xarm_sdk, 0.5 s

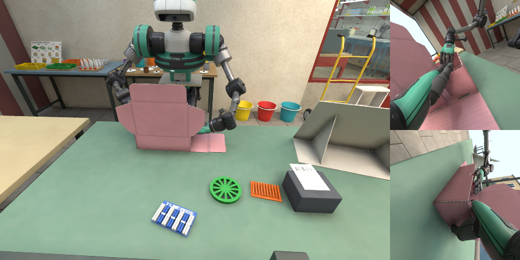R 495 -125 805, 58 -1 -81, 1 100 0, 4, tips 13 44 122, 21 62 124, 4 64 124, -13 64 121, -28 64 109. L 470 113 788, -14 -45 -88, -6 89 -45, 27, tips 50 -106 74, 27 -143 97, 4 -153 102, -17 -144 97, -40 -123 84. Base. Camera 1207 198 1297, -84 -7 -53, -8 100 1
right.set_servo_cartesian([495.4, -125.4, 805.1, 179.9, 35.7, 179.3])
right.set_gripper_position(36)
right.move_thumb(13.4, 44.0, 122.2)
right.move_index(20.6, 62.5, 124.1)
right.move_middle(4.5, 63.5, 123.8)
right.move_ring(-12.7, 63.9, 121.4)
right.move_little(-28.0, 63.8, 109.2)
left.set_servo_cartesian([469.9, 112.8, 788.2, -153.1, -8.7, 179.5])
left.set_gripper_position(240)
left.move_thumb(50.2, -106.1, 73.7)
left.move_index(26.6, -143.2, 96.7)
left.move_middle(4.4, -153.2, 101.7)
left.move_ring(-17.4, -144.5, 97.4)
left.move_little(-40.5, -123.2, 83.9)
base.move(0.0, 0.0, 0.0)

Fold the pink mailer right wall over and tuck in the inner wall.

right.set_servo_cartesian([496.5, -128.0, 777.1, 180.9, 35.7, 180.8])
right.set_gripper_position(0)
right.move_thumb(17.5, 62.4, 113.6)
right.move_index(20.5, 52.7, 121.1)
right.move_middle(4.6, 59.8, 122.8)
right.move_ring(-12.4, 62.6, 120.8)
right.move_little(-27.5, 63.1, 108.6)
left.set_servo_cartesian([470.1, 112.6, 776.2, -153.6, -9.3, 179.5])
left.set_gripper_position(255)
left.move_thumb(49.8, -103.9, 77.8)
left.move_index(26.7, -143.2, 96.6)
left.move_middle(4.8, -153.7, 102.0)
left.move_ring(-17.4, -144.6, 97.2)
left.move_little(-39.5, -123.2, 84.9)
base.move(0.1, 0.0, 0.0)
